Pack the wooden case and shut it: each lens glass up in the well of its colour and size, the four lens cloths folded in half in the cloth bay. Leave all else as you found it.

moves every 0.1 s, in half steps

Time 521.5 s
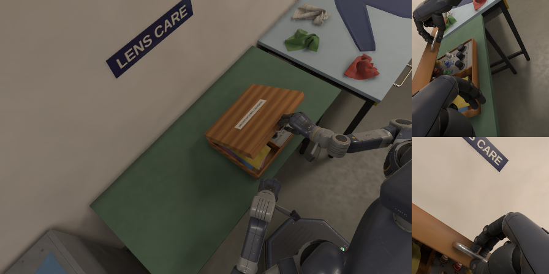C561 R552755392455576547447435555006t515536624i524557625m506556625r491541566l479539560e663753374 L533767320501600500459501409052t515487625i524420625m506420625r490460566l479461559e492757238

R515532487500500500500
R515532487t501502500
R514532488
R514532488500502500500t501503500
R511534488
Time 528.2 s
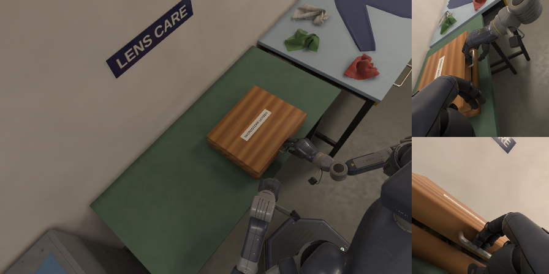C561 R562792383455575548449434555022t515529624i524565625m506567627r491541566l479539560e674757360 L533767320501600500459501409052t515487625i524420625m506420625r490460566l479461559e492757238

R503484495m500506501
R506482492
R509482489m500498499
R509484489499500498500m500494498
R509484489m500494498
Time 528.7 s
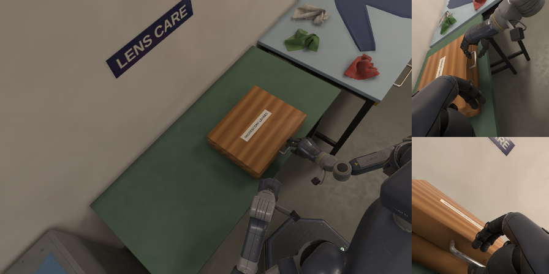C561 R564788381456576548448435556022t515529624i524565625m506568626r491541566l479539560e676755361 L533767320501600500459501409052t515487625i524420625m506420625r490460566l479461559e492757238

R509484489m500496499e504488510
R511486488e498480523
R509488489m500499500e482464555
R508488493e462450578
R502490496e468464557
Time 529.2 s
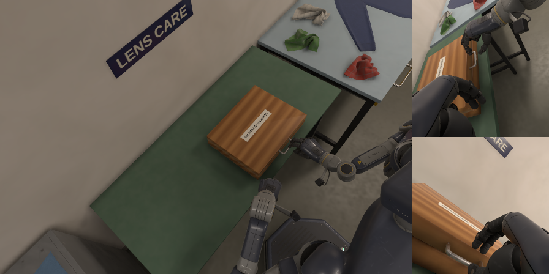C561 R566784379456576548448435555021t515529625i524565625m506565625r491541566l479539560e673747372 L533767320501600500459501409052t515487625i524420625m506420625r490460566l479461559e492757238

hold
hold
hold
hold
R507496502500498500500t500496500i500504500m500504500
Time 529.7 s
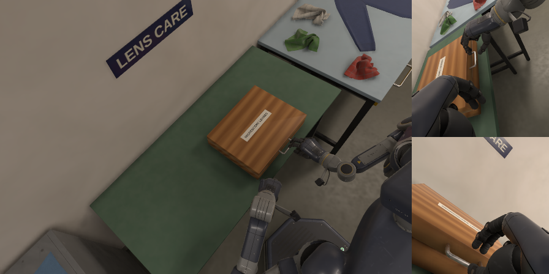C561 R566784379456576548448435556021t515529625i524565625m506565625r491541566l479539560e671746374 L533767320501600500459501409052t515487625i524420625m506420625r490460566l479461559e492757238

R511492504497496497500t500487500i500513500m500512500
R518486508496492495500t500480500i500520500m500520500
R525480510495488494500t500475500i500525500m500523500
R533474517494484490500t500480500i500519500m500519500
R538468520491482487500
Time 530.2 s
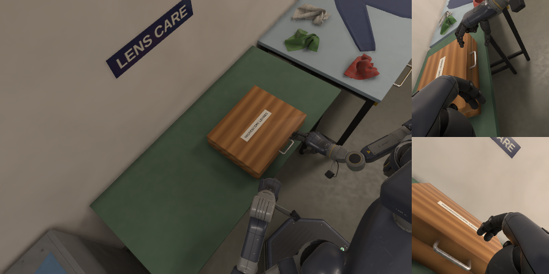C561 R572779382457581539438442552078t515500625i524594625m506593626r491541566l479539560e678729376 L533767320501600500459501409052t515487625i524420625m506420625r490460566l479461559e492757238

R541464520490480488500
R541464520490478488500
R542468521491478487500
R540470521491478487500
R538472523493476485500
